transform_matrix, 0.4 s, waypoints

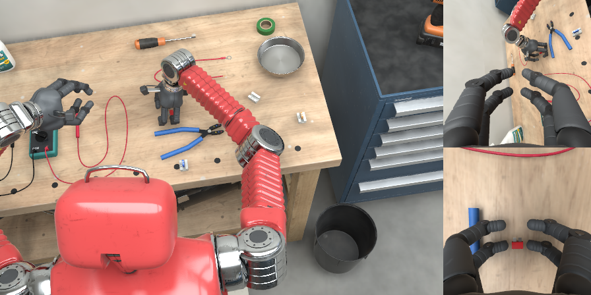R 618 -50 885, -2 31 -95, 100 7 0, 29, tips 18 -23 131, 18 22 131, -18 22 130, -18 -22 130. L 476 107 1232, 60 -53 -60, -63 14 -76, 12, tips 18 14 146, 18 -14 146, -18 -14 147, -18 14 147. Camera -255 -177 2243, 47 -2 -88, -14 -99 -5
right matrix: -0.069 0.997 -0.022 0.618 0.949 0.073 0.307 -0.050 0.308 0.000 -0.951 0.885; gripper: 0.029; thumb: 0.018 -0.023 0.131; index: 0.018 0.022 0.131; middle: -0.018 0.022 0.130; ring: -0.018 -0.022 0.130
left matrix: -0.490 -0.634 0.599 0.476 -0.834 0.141 -0.533 0.107 0.253 -0.761 -0.598 1.232; gripper: 0.012; thumb: 0.018 0.014 0.146; index: 0.018 -0.014 0.146; middle: -0.018 -0.014 0.147; ring: -0.018 0.014 0.147

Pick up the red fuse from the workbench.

right matrix: -0.068 0.997 -0.024 0.618 0.949 0.072 0.308 -0.050 0.309 -0.001 -0.951 0.884; gripper: 0.015; thumb: 0.018 -0.016 0.131; index: 0.018 0.014 0.131; middle: -0.018 0.014 0.131; ring: -0.018 -0.014 0.131
left matrix: -0.489 -0.634 0.599 0.476 -0.835 0.141 -0.532 0.107 0.253 -0.760 -0.598 1.232; gripper: 0.013; index: 0.018 -0.015 0.146; middle: -0.018 -0.015 0.147; ring: -0.018 0.015 0.147
